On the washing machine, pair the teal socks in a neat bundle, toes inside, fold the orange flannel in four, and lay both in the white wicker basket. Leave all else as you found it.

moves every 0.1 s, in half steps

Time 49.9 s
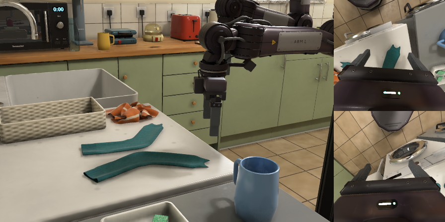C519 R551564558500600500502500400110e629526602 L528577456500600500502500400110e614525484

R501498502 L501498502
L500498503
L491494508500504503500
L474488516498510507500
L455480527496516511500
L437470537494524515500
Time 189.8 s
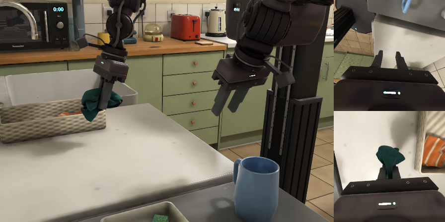C519 R455572474474596486450500587013e483485555 L532560434476590537416500445036e622488414

R409496547495504509500e486492533
R402496551495504509500e487494534
R402498551495504509500
R402498551493504511500
R405496551493504511500
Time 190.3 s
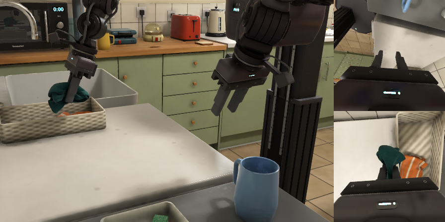C519 R429571487465592482454500589013e479484566 L531560434476590537416500445036e622488414

R403496553493504511500
R402498551493504511500
R403502550493504511500
R411512546495504509500
R442546533495504507500
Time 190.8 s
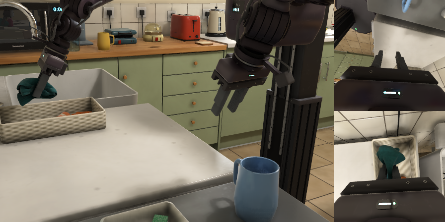C519 R402573500457588479457500590012e477488571 L531560434476590537416500445036e622488414

R474582516498502504500
R495592507
R501580502
R504556502
R505534503498500501540
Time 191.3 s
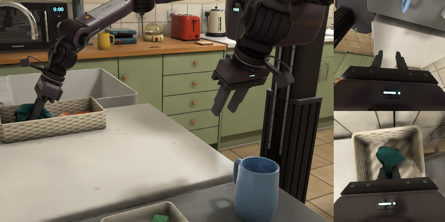C519 R398593502455587479458500591012e480502565 L532560434476590537416500445036e623488414

R504514505498500501540
R504502505500500500540
R504498505500500500540
R504498505500500500540
R503498503500500500539
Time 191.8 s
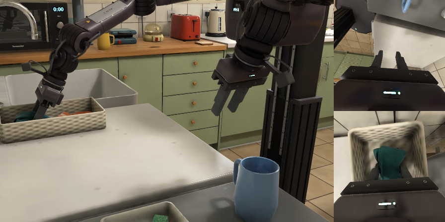C519 R398596502455587479457500591059e480503565 L532560434476590537416500445036e623488414

hold
R504498505
hold
hold
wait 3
R504498505
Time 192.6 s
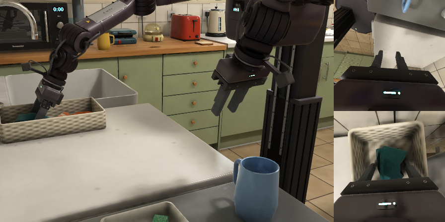C519 R398596502455587479457500590083e480503565 L532560434476590537416500445036e622488414

hold
hold
hold
R508484506
R515468511
